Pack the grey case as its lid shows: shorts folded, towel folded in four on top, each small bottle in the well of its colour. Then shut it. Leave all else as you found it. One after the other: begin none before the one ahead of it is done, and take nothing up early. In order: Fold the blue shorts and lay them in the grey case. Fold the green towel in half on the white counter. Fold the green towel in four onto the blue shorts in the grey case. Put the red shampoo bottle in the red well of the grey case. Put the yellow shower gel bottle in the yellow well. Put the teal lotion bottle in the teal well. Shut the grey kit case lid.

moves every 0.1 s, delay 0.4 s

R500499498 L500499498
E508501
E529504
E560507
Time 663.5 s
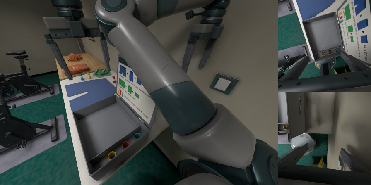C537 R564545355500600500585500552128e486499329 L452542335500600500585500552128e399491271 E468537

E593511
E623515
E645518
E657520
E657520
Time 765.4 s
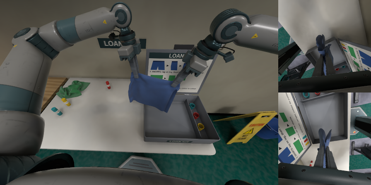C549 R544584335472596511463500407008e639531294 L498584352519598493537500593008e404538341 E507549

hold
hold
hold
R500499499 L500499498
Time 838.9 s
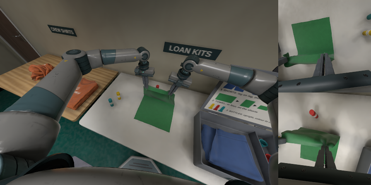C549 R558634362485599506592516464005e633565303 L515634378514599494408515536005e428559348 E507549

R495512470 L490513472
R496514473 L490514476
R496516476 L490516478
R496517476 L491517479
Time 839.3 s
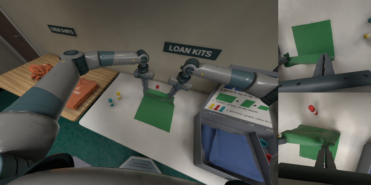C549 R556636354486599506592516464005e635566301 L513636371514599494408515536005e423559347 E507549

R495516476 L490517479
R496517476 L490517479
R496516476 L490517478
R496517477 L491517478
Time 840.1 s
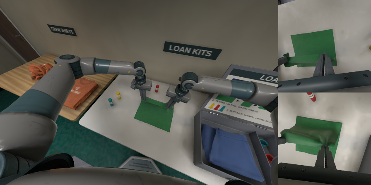C549 R552646340486599506592516464005e637571297 L509646357514599494408515536005e417564346 E507549

R495519477 L490520479
R495519477 L489520479
R495519476 L489519479
R495520476 L489520478
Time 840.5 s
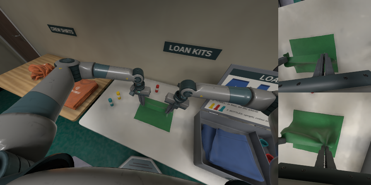C549 R550653332486599506592516464005e637576296 L507653349514599494408515536005e414569344 E507549

R495521476 L490521478e495512496
R494522476 L489523478
R494523475 L489524478
R494522476 L489522479
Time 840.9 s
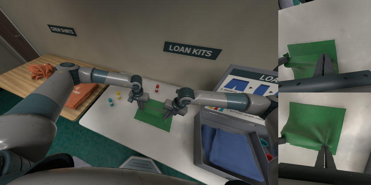C549 R548659324486599506592516464005e637581294 L505659341514599494408515536005e412574343 E507549

R497516482 L491516485
R499508489
L496503498
hold
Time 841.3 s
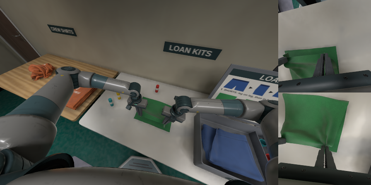C549 R545667317486599506592516464005e636587293 L502667334514599494408515536005e410579341 E507549

hold
R502500498499501499522 L497501500501500501522
R502500498499501499540 L497501501501500501540
R500500498500501499540 L499500500501501500531
R499500499500501500540 L500500500500501500535
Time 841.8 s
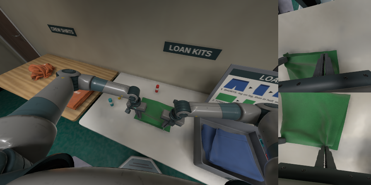C549 R544669315485599506592516464005e635589292 L501669332514599494408515536005e410580341 E507549

R499500498500501500500 L500500500
R500497499500501500494 L499498501500501500493
R505486497 L494486502
R510472496500500500493e511479498 L488472503500500500494
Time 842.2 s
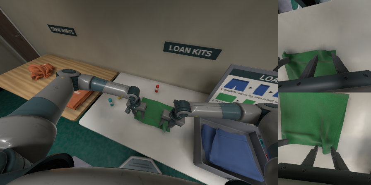C549 R545669315486599506592515463065e635589292 L501669333514599495408515537068e410580341 E507549

R515462494500499500500 L484461504500499500500
R517458493500499500494 L483458505500499500493e482470500
R517458493 L482458505
R516461494500499500500 L484460505500499500500
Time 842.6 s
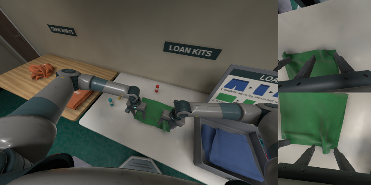C549 R546667314486599506591515462066e637587291 L500667333513599494409515538067e408578341 E507549

R511472496 L488472503
hold
hold
hold
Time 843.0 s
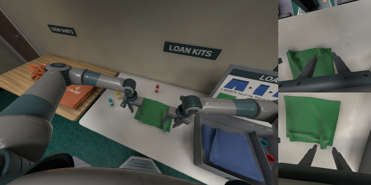C549 R552653313486599506592515463061e643577288 L494654336514599495408515537060e401568340 E507549

hold
hold
hold
L499499499
